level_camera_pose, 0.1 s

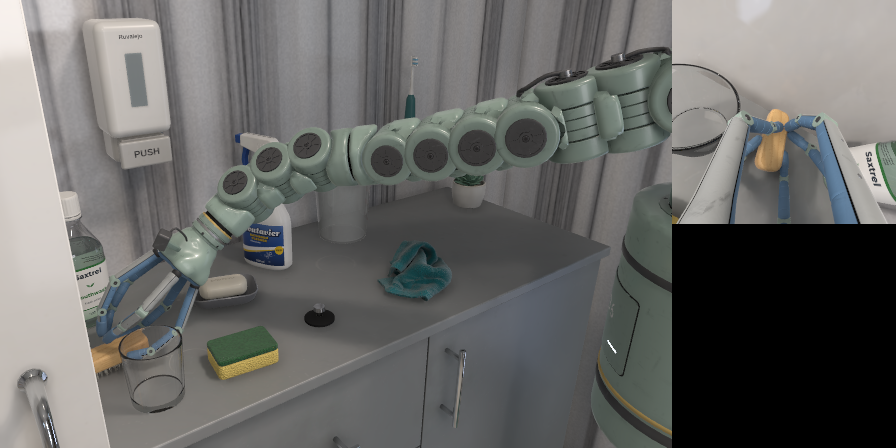R -333 477 714, -69 62 -37, -29 23 93, 29, tips 0 -11 191, 11 -3 192, 7 9 192, -23 32 194, -39 -13 194. Camera 535, 0 39 92, 100 0 0
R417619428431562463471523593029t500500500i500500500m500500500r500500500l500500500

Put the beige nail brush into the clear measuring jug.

R417618429431562463471524593014t500501500r506490498l512504498
